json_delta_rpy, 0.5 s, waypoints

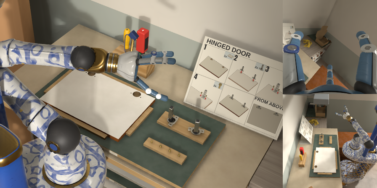R 315 -198 524, 57 -82 -7, -82 -58 0, 142, tips 0 -82 147, 71 41 147, -71 41 147. Base. Camera -564 -801 1411, 57 46 -68, 65 -76 4

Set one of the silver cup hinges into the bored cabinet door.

{"arm": {"position": {"x": -0.6, "y": -0.8, "z": 0.1}}, "base": {"forward": 33.4, "left": 16.1, "turn_left": 0.0}}
